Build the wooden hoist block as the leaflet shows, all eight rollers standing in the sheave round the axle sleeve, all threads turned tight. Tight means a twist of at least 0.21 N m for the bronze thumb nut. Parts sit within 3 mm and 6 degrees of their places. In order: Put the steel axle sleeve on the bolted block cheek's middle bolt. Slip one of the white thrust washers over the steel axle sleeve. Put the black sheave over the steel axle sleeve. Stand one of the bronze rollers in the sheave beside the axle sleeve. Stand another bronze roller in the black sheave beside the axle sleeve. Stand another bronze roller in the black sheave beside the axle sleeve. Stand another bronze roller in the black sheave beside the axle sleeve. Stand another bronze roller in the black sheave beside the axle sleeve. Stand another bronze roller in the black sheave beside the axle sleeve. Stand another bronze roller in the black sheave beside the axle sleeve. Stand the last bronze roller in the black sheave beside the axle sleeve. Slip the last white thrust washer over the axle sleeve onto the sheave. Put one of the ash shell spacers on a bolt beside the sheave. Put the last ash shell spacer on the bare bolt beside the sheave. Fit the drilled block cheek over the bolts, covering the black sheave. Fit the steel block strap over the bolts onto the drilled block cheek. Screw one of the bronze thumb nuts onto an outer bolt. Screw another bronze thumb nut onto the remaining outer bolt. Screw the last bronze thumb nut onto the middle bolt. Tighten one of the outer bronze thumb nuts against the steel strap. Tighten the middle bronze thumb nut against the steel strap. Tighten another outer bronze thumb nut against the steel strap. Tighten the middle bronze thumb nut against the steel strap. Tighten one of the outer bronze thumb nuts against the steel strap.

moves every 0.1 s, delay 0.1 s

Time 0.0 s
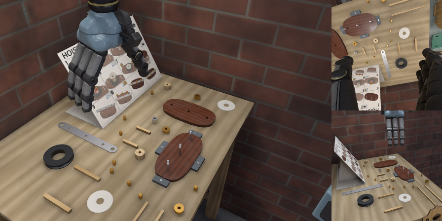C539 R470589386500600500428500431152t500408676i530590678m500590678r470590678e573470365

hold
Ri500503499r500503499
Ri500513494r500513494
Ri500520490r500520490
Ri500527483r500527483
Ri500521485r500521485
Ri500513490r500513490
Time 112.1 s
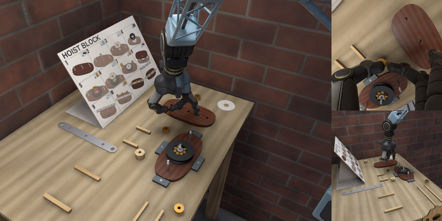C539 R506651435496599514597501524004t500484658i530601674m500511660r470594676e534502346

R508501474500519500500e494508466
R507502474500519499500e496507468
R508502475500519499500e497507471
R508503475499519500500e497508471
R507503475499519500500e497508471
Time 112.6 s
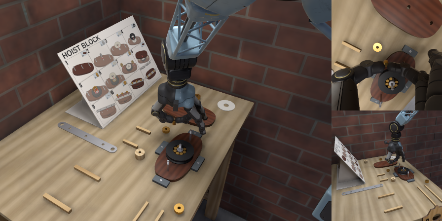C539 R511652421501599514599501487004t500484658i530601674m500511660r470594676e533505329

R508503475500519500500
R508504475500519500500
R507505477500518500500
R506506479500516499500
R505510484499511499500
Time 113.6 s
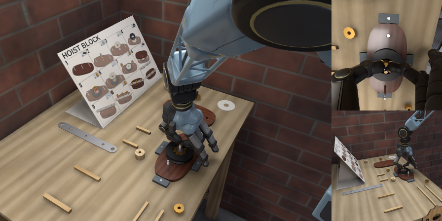C539 R516658405507599512587500451004t500484658i530601674m500511660r470594676e531511314

hold
R501501500
R501502499
R501502499
hold
R500502500
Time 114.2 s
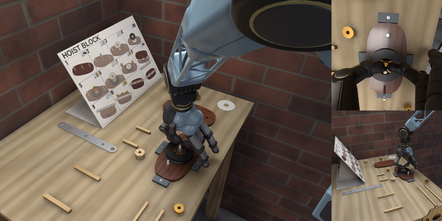C539 R517659405507599512587500451004t500484658i530601674m500511660r470594676e531511314

R500503501
R500503501
R501503500
R501503500
R500503500
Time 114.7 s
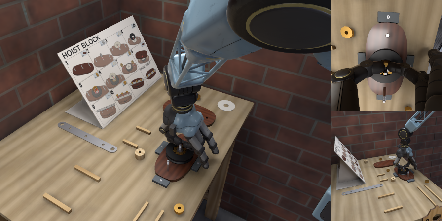C539 R517661405507599512587500451004t500484658i530601674m500511660r470594676e530512315

R500502500
R500502500
hold
hold
hold
Rt500503498i500499500m500496498
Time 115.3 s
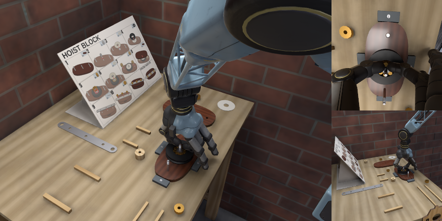C539 R516662405507599512587500451004t500484658i530600674m500511660r470594676e530513315

Rt500501500i500499500m500499500
Rt500499500i500501500m500501500
Ri500501500
Rt500498500m500502500
Rt500496500i500510493m500506500r500514493
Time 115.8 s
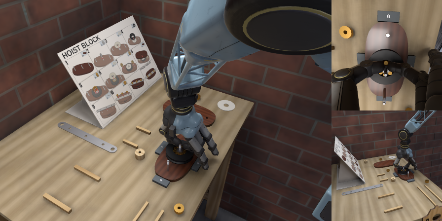C539 R516662405507599512587500451006t500483658i530601674m500512660r470594676e530513315

Rt500497500i500517489r500520489
Ri500518487r500520488
Ri500512490r500516489
Ri500505496r500511491
Ri500509492r500507494
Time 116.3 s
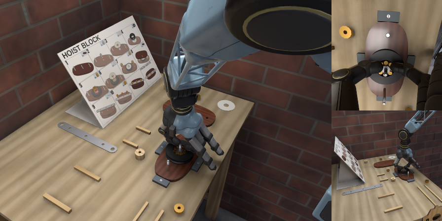C539 R516662405507599512587500451014t500480658i530618663m500517660r470621660e530513315

Rr500503497
Ri500505496r500505496
Rt500501500i500504496
Ri500502498r500503497
R501497500
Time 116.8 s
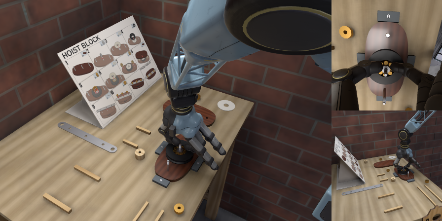C539 R516662405507599512587500451014t500480658i530624657m500518660r470624657e530513315

R501491500
R500481500e507491491
R500469500e513485487
R500465500e515482488
R500472501
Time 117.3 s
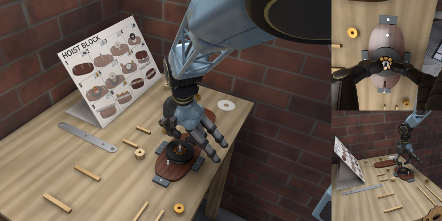C539 R517649405507599512587500451014t500481658i530625657m500518660r470625657e535506311

R500483500
R500493500
hold
hold
hold
Rt500494506m500506505
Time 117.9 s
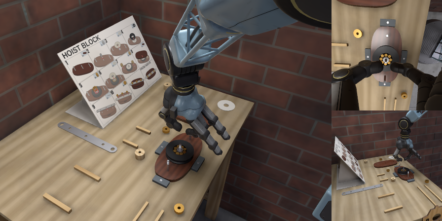C539 R517645405507599512587500451014t500481658i530625657m500518660r470625657e537504310

Rt500475518m500525517
Rt500451521m500552520
Rt500437511m500560511
Rt500450501m500540501
Rm500523496
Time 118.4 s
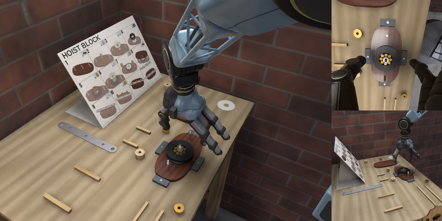C539 R517645405507599512587500451138t500419679i530625657m500580681r470625657e537504310

Rt500488496
hold
Rt500499499m500500499
R504498505500501501500t500503500m500495500
R508495511500503501500t500507500m500492500
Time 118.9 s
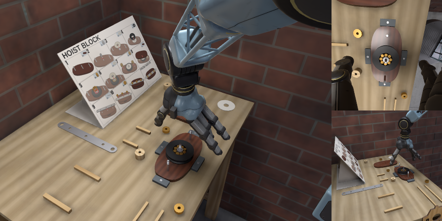C539 R517645405507599512587500450152t500410676i530625657m500587678r470625657e537504310

R514495519499506500500t500509500m500491500
R518499524499508500500t500510500m500490500
R519502527499509501500t500509500m500490500
R519502527499510501500t500508500m500490500e492503525
R520503526499510501500t500506499m500489500e492505525
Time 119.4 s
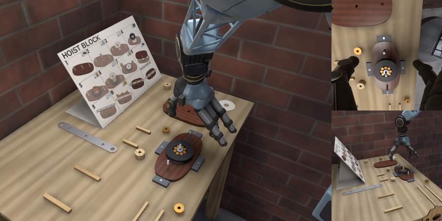C539 R526644418507599509578500438124t500424677i530625657m500571678r470625657e534504322

R519504526499509501500t500506499m500489500e493505526
R519504526499509501500t500507499m500489500e494505528
R520504526499509501500t500508500m500489500e494505528
R520505526499509501500t500509500m500489500e495506529
R519505526499509502500t500509500m500489500e495506529
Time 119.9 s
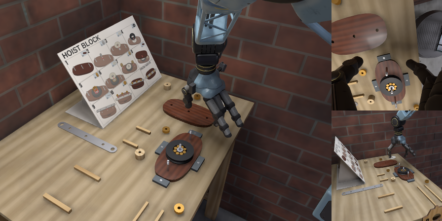C539 R537647433506600505565500424094t500435676i530625657m500552678r470625657e531506337

R519505526499509502500t500509500m500489500e496506529
R519505526499509501500t500509500m500490500
R519506526500510501500t500509500m500495500
R519506526500510501500t500509500m500496500
R519506525499509502500t500509500
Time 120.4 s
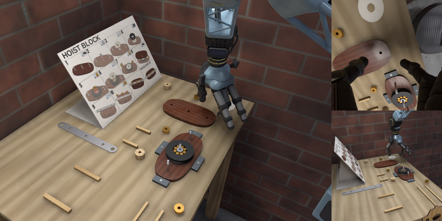C539 R547650448505600503550500413071t500448676i530625657m500542678r470625657e529510354

R519506525499509502500t500510500
R519507525500509502500t500501499i500499501m500496499r500499501e499510528
R519507525500509501500t500500499i500499500m500500499r500500501
R519507525500509501500t500502500i500500499m500501500
R519508526500509502500t500501500i500501499m500499500
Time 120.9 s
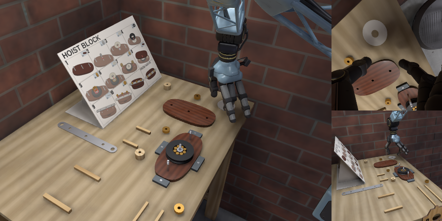C539 R556654460503600501536500407064t500452675i530623658m500540678r470625657e529516370

R519509525500509502500t500504500i500499501m500494499r500498501
R518510524500509502500t500502500i500501500m500501500r500501499e503513528
R514513518500507501500t500501500m500501500r500502498
R508514510t500503500m500504501r500505496
R503509504
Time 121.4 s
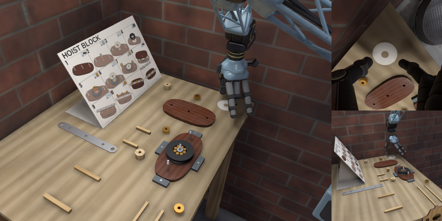C539 R564660471500600500523500403061t500455676i530625656m500539678r470623659e530522384

Rr500502498
hold
R500500500
hold
R500501500
R500503500
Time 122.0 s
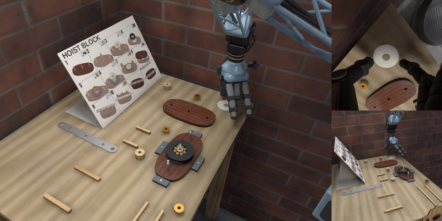C539 R564661471500600500523500403060t500457676i530625657m500540678r470624657e530523385

R500504499
R500505499
R500505499
R500505500
R500504500
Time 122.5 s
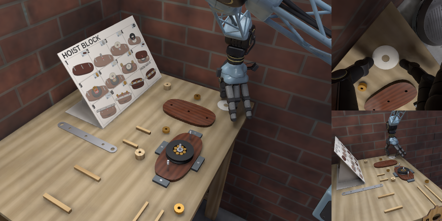C539 R564664471500600500523500403060t500457676i530625657m500540678r470625657e530524386

R500504500
R500505500
R500505500
R500500500
hold
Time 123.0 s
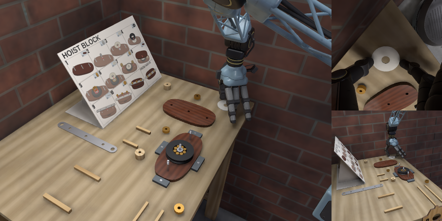C539 R564666471500600500523500403060t500457676i530625657m500541678r470625657e530525387

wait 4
Rm500499500
Rt500504500m500496500
Rt500505500m500495500
Rm500495500
Rt500505500m500495500
Rt500505500m500495500
Rt500505500m500495500
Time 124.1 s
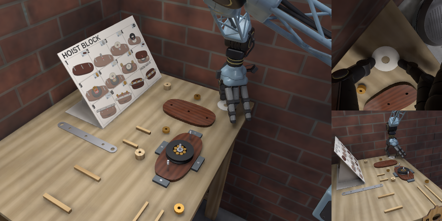C539 R564666471500600500523500403049t500463676i530625657m500535678r470624657e530525386

Rt500505500m500495500
Rt500505500m500495500
Rt500502499i500499501m500496499r500499500
Rt500505499i500497503m500492498r500495504
Rt500508498i500492507m500487497r500493506
R501501500i500491508r500492506
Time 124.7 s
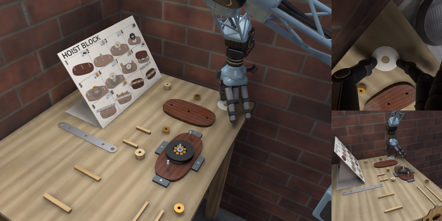C539 R564665471500600500523500403044t500465676i530623658m500533678r470621659e530525386

Ri500491507r500492506
Ri500491506r500492506
R500501500i500492505r500492505
Ri500492505r500492505
Ri500492505r500492505
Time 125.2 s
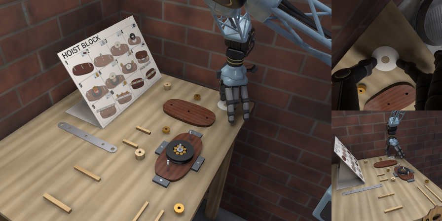C539 R564665471500600500523500403044t500465676i530609669m500532678r470609669e530525387

Ri500492505r500492505
R500500500i500494503r500492504
R499495498r500493503
R497489495500499500500i500497501r500494502
R489481485500494500500i500497501
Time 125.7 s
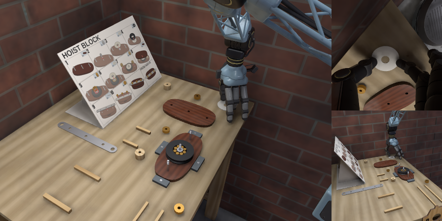C539 R564664470500600500523500403044t500465676i530599674m500532679r470597675e530523385

R480476474500488500500i500496502
R474474465500484500500e500473458
R473475462500483500500e501474455
R472477461500483500500e504475455
R471479460499483500500
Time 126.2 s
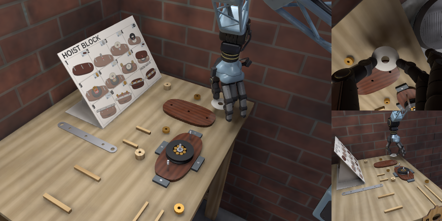C539 R552651454500600501547501412044t500465676i530595676m500532679r470594676e532508363

R470480460499483499500
R471480460499483499500
R470482459500483500500e511481458
R470484459500483500500e512483459
R469487458499483500500e513485462
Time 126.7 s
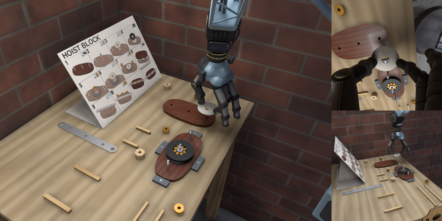C539 R536640431500600501573501432044t500465676i530595677m500532679r470594676e538496339

R469489458499483500500e513487465
R469494458499483500500e511491468
R468501457499483500500e508495472
R472515462500483500500
R479528471500484500500
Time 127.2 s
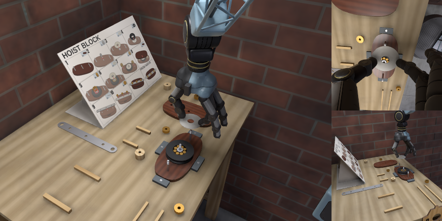C539 R519638408500600500591500459044t500465676i530595677m500532679r470594676e543493323

R487534482500488500500
R494532493500493500500
R499526499
R501520500499499501500
R501511501e494506505
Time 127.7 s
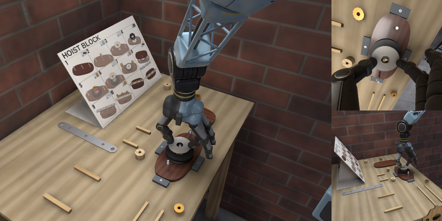C539 R515654401501600500597500474044t500465676i530595677m500532679r470594676e536500326

R501504500e497503500
hold
hold
hold
hold
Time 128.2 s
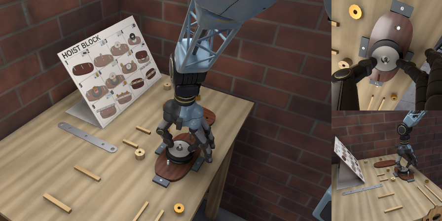C539 R515656401500600500597500475044t500465676i530595677m500532679r470594676e536501326

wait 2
R501501500
R501502500
R501503501
R500502501
R500502500
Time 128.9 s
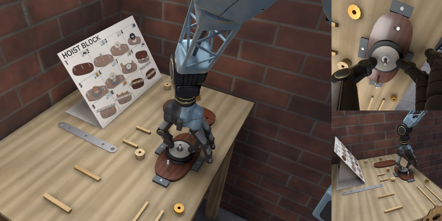C539 R515657401500600500597500475044t500465676i530595677m500532679r470594676e535502327

hold
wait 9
Ri500500499m500488496r500501500
Rt500504499i500509495m500493498r500509496
Rt500498499i500522487m500501499r500518490
Rt500494500i500522487m500506500r500523486
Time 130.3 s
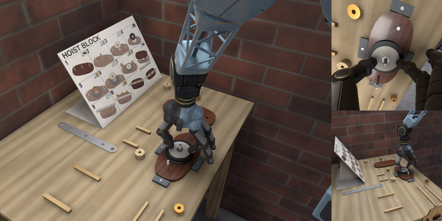C539 R515657401500600500597500475044t500465676i530604671m500532678r470603672e535502327

Rt500494500i500516489m500507500r500517488
Ri500512491m500505500r500512491
Rt500498500r500508494
hold
hold
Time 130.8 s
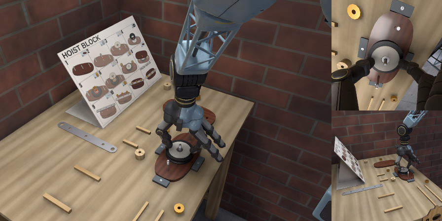C539 R515657401500600500597500475056t500460676i530624657m500539678r470625657e535502327

hold
R500492500
R500484502
R500479513500499500500
R498479527500497500500
R496484541500496500500
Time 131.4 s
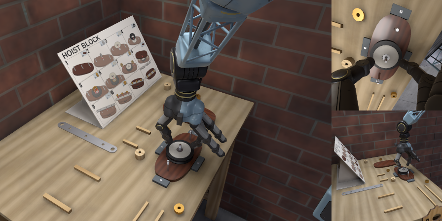C539 R514649407500600500597500477056t500460676i530625657m500539678r470625657e538498328

R495491549500495500500
R495496553500494500500e488514535
R495498554500495500500
R495500553500495500500
R495501554501495500500
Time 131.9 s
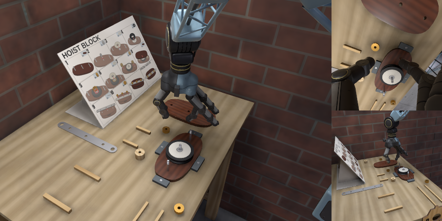C539 R511647435500600499599500487056t500460676i530625657m500539678r470625657e532505348

R495502554501495500500
R495503552500495501500
R495503552500495501500e496520540
R495504554501494501500e496522538
R495505553501494501500e499523540
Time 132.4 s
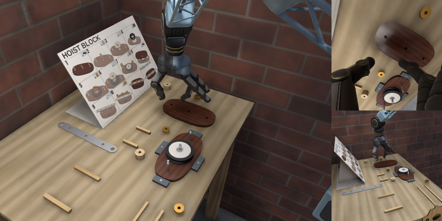C539 R508648464501600500600499497056t500460676i530625657m500539678r470625657e529516370

R495506553501495501500
R495506553501495501500
R495507552500495501500
R495509549500495501500
R496511544501496501500
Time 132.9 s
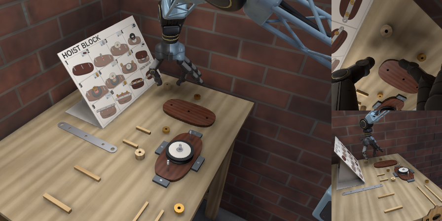C539 R505652490501600499600499506056t500460676i530625657m500539678r470625657e531531394

R497512529501497501500
R498512513
R498508504
R499502501
hold
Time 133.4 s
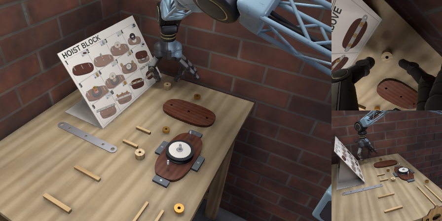C539 R503657501500600499600500510056t500460676i530625657m500539678r470625657e532538401

hold
R500504500t500502500m500498500e497505499
R501509500t500505500m500495500
R501514500
R501516500t500503500i500499501r500499501
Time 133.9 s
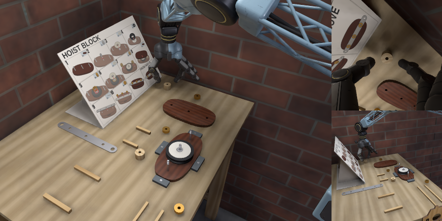C539 R504660501500600500600500510050t500462676i530625657m500536678r470625657e531540402

R500513500t500501500i500500499m500499500r500499500
R500508500t500502500i500499500m500497500
R501503500t500501500i500501499m500499500r500502498
hold
Rm500501500
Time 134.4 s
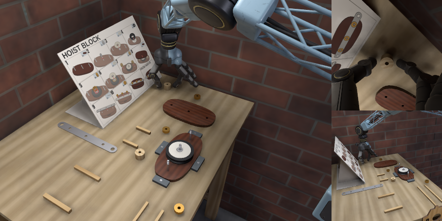C539 R504665501500600500600500510045t500464676i530625657m500533678r470621660e531542402

hold
Rt500502500m500498500r500502498
R500500500t500505500m500495500
hold
Rt500505500m500495500
Rt500505500m500495500
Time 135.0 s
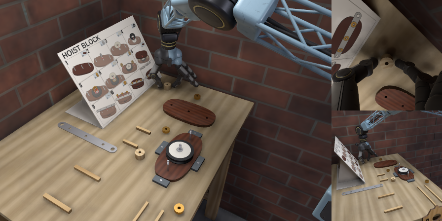C539 R504665501500600500600500510036t500469676i530625657m500528678r470622660e531542402

Rt500505500m500495500
Rt500505500m500495500
Rt500505500m500495500
Rt500501499i500499501m500498499
Rt500503499i500496504m500493498r500501499
Rt500506498i500493506m500489496r500496503
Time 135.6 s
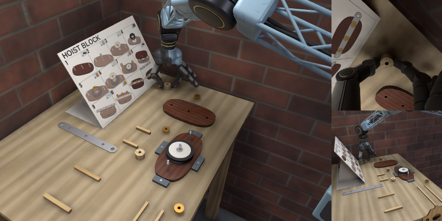C539 R504665501500600500600500510027t500473676i530625657m500524678r470622660e531542402

Rt500507498i500493506m500489496r500493506
R500499499t500508497i500492506m500489496r500492506
R500494496i500492506r500494504
R500488491t500508498i500492506
R500485476501501500500i500492505r500494504
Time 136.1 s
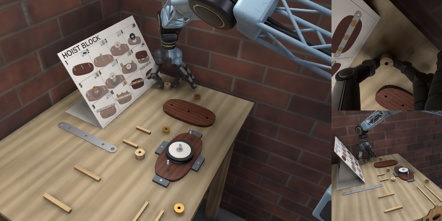C539 R504663500500600500600500510025t500474675i530613666m500523677r470610668e531539400

R500486461i500492505r500493504
R499487451500501500500e491472460
R500489449i500493504r500496502
R500491448499501499500r500496502
R499491448499502499500r500495502
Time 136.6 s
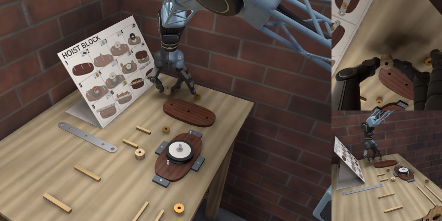C539 R504656477499600501600501508025t500474676i530602673m500523677r470603673e528523380

R499491448i500497501
R499492448500501499500r500496502e500479458
R499493447i500497501r500496502e501481458
R499493447499501499500i500496501e503481459
R500492448e505482461
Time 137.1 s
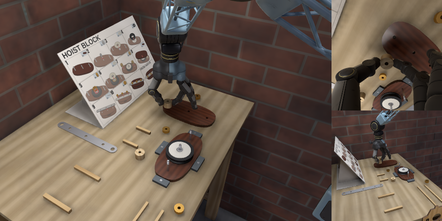C539 R504652448499600501600501506025t500474676i530597675m500523677r470596676e529511357

R500493448499501500500e507482461
R499494448500502500500
R499494448
R499495448499501499500
R500495448499501499500
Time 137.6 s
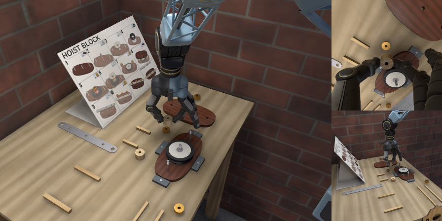C539 R504648417499600501600501503025t500474676i530594676m500523677r470595677e535501336

R499495448
R499496448499501500500
R500498450e513492464
R500501454499501499500e511496466
R499504467
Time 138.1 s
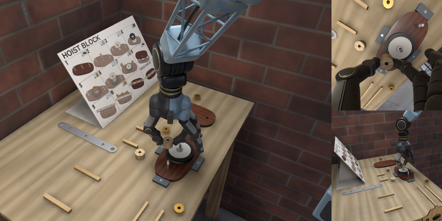C539 R505647392499600500600501501025t500474676i530594676m500523677r470595677e542495317

R499507483
R500505494500500500500
hold
hold
hold
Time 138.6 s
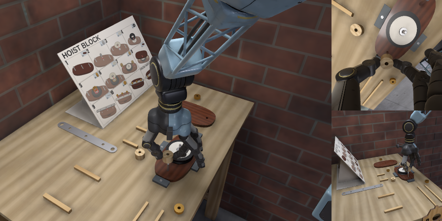C539 R504648384500600501600500500025t500474676i530594676m500523677r470595677e543495314

hold
hold
R501502500
R501505501
R501508501
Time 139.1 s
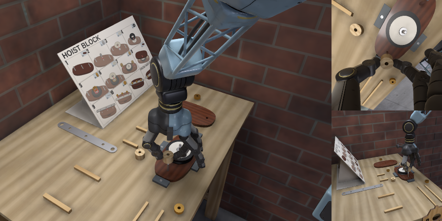C539 R505650384500600501600500501025t500474676i530594676m500523677r470595677e542496314

R501510500
R501513500
R500515501
R500516501
R500516500
